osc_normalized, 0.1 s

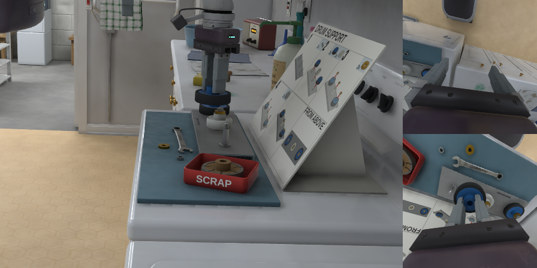R 531 -238 136, 0 0 -100, -47 88 -1, 25. L 356 184 252, 0 0 -100, 0 100 0, 94. Base. Camera 325 -1399 370, 15 95 -28, 99 -14 6

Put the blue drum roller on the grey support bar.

[0.019, -0.051, 0.000, 0.000, 0.000, 0.000, 1.00, -0.001, 0.003, 0.000, 0.000, 0.000, 0.000, -1.00, 0.000, 0.000, 0.000]
